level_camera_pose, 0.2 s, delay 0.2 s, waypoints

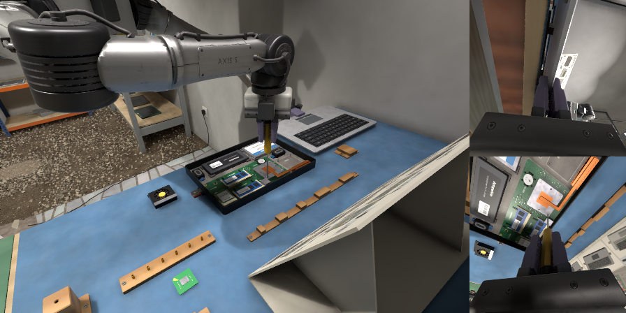R 59 270 508, 0 100 0, 97 0 -23, 16. L 219 394 876, 55 0 -83, 0 -100 0, 5. Base. Camera 406, -4 54 84, 100 7 0
R515567377500600500597500477016 L555599469555500417500400500005 B500500500

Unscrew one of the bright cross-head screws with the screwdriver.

R514568377500600500572500569000 L555598469555500417500400500000
